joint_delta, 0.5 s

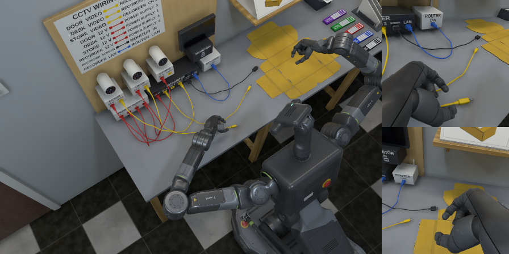R joints 152 75 -85 112 -78 87 -114, 462 -295 1057, 12 46 -88, 97 -25 0, 14, tips 15 26 125, 15 67 125, 6 43 74, -10 40 66, -21 39 60. L joints 134 68 -116 129 -78 27 -128, 452 98 847, -23 -67 -71, -95 32 0, 15, tips 15 -25 124, 16 -68 125, 7 -43 74, -10 -41 66, -22 -39 59. Torso joints 101. Base. Camera -66 604 2246, 39 -23 -89, -57 -82 -3

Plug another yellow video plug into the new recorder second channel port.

Rt500499500i500499500m500500500r500500500l500500500 L478413490561120525902490t500491500i500508500m500500500r500500500l501500499 B500500500
